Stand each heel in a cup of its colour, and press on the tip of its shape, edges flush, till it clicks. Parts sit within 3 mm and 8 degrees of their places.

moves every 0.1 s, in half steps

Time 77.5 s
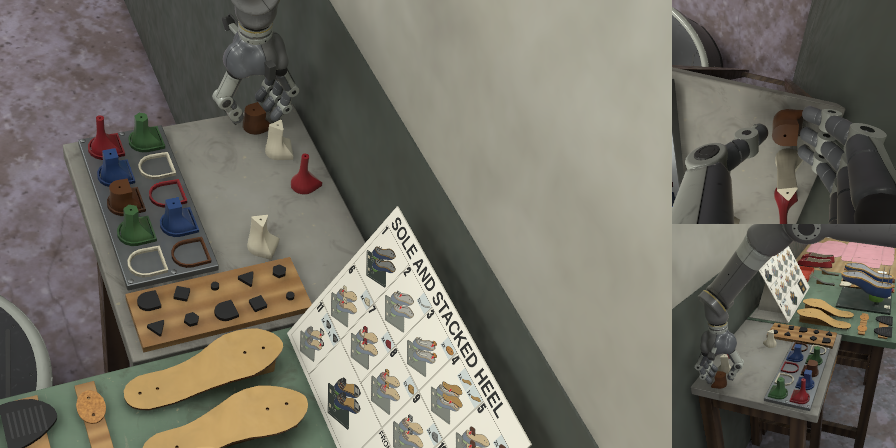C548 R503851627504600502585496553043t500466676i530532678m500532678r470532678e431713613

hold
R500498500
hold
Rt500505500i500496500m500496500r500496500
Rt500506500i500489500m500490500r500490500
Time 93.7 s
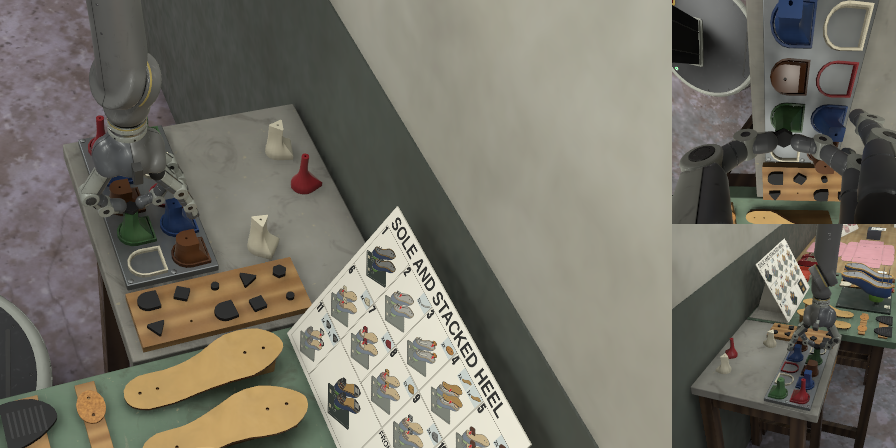C548 R457843551501600500593499537015t500480657i530594676m500518658r470595676e436678560

hold
hold
R500514500
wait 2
R498504499t500503500m500496500
R498494499t500501500m500499500
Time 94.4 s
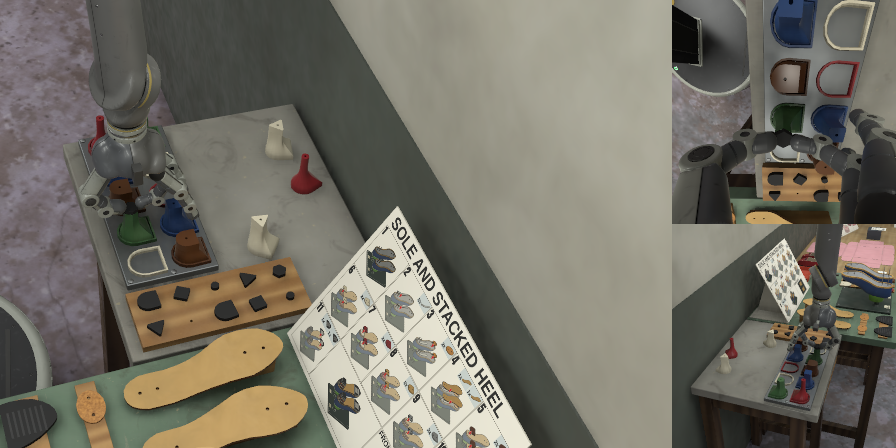C548 R457843551501600500593499537015t500479657i530594676m500518657r470595676e436678560

R500484500t500498500m500501500
R501478496t500496499m500503499
R509488471t500493500i500502499m500505500r500502499
R517502444t500491501i500514493m500508501r500514492e507510475
R525516424499498502500i500517491m500508502r500520489
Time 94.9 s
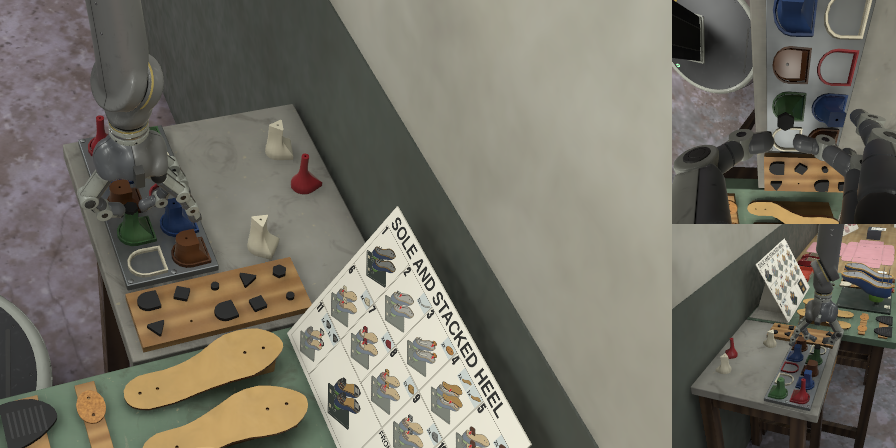C548 R459840545501600500593499537025t500474657i530597675m500522658r470598675e435676558

R526526416i500521488r500520488
R527532414500498500500i500515490r500517488
R526534416i500512491m500502501r500511491
R522530425i500509493
R519524439501498498500
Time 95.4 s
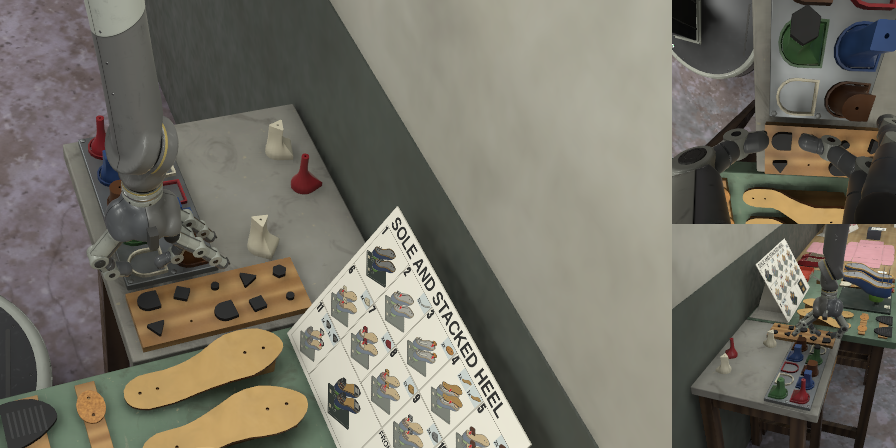C548 R466849522500600500592500539036t500469658i530621660m500528660r470622659e440687544

R511518459r500502498
R507510475
R504504489
hold
hold
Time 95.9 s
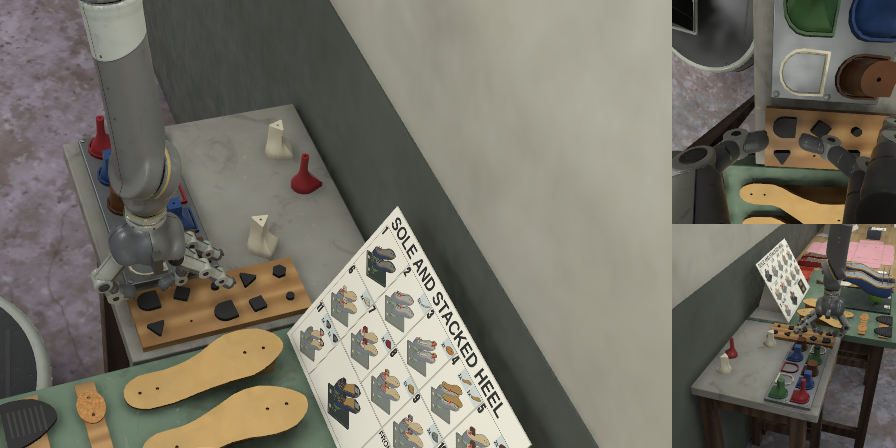C548 R468852516500600501592500539036t500469658i530624657m500528660r470624657e440690539

hold
hold
R501508503t500502499m500498499r500500501
R501516503t500503499i500498502m500495498r500496504
R502524501t500501500i500500499m500498500r500500501
R502526501t500502499i500498501m500496499r500497503
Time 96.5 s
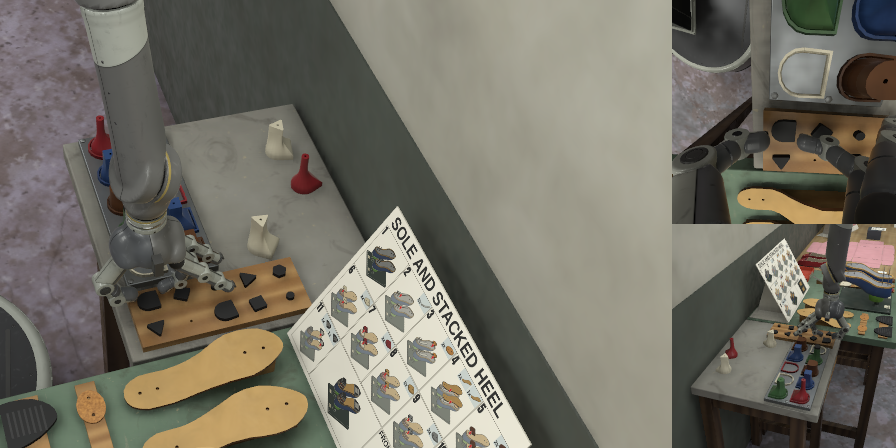C548 R469855516500600500592499539031t500471657i530623658m500525659r470623659e441693538

R499522502t500500501i500502498m500502501r500502498
R500514500i500505496
Ri500505496m500502501
Ri500504496r500503497
Ri500501499
